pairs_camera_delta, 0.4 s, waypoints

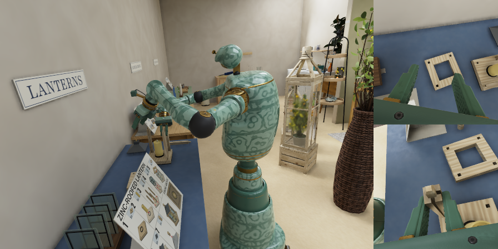R -150 63 1337, 6 90 -43, -99 9 4, 21. L -233 -2 977, -50 69 52, 42 -33 84, 52. Base. Camera 689, -10 -94 -33

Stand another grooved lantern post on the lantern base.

R: position x=+1 y=+10 z=+3 grip=-21 | L: position x=+0 y=+0 z=+0 | base forward=+0 left=+0 turn_left=+0.0
